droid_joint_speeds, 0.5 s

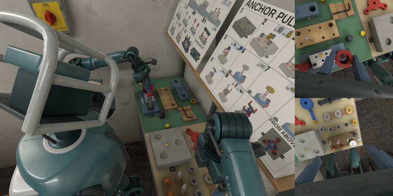R joints 116 33 -89 107 -65 98 -104, 383 -97 1122, 0 0 -100, 0 -100 0, 110. L joints 108 115 -95 128 -83 80 -13, 310 428 1011, 37 -20 -91, -46 -89 1, 38. Torso joints 389. Base. Camera 202 -268 1605, 9 72 -69, 99 -16 -3

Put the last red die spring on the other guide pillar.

[0.00, 0.00, 0.00, 0.00, 0.00, 0.00, 0.00, 0.00, -0.08, 0.05, -0.35, 0.01, -0.22, -0.34, -0.07, 0.76, 0.000, 0.000, 0.000, 0.000]
